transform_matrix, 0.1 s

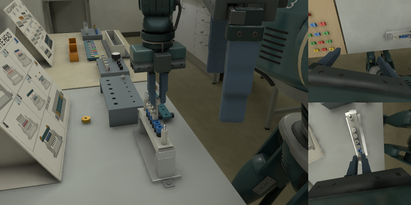R 360 55 174, 0 0 -100, -94 -34 0, 13. L 273 351 341, 0 0 -100, 0 -100 0, 110. Base. Camera 324 633 458, 7 -89 -46, -100 -7 0
right matrix: 0.337 -0.942 -0.004 0.360 -0.942 -0.337 0.003 0.055 -0.004 0.003 -1.000 0.174; gripper: 0.013
left matrix: 1.000 0.002 0.001 0.273 0.002 -1.000 0.000 0.351 0.001 0.000 -1.000 0.341; gripper: 0.110
base: 0.000 0.000 0.000

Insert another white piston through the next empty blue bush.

right matrix: 0.337 -0.941 -0.004 0.360 -0.941 -0.337 0.002 0.055 -0.004 0.002 -1.000 0.172; gripper: 0.000
left matrix: 1.000 0.002 0.001 0.273 0.002 -1.000 -0.001 0.351 0.001 0.001 -1.000 0.341
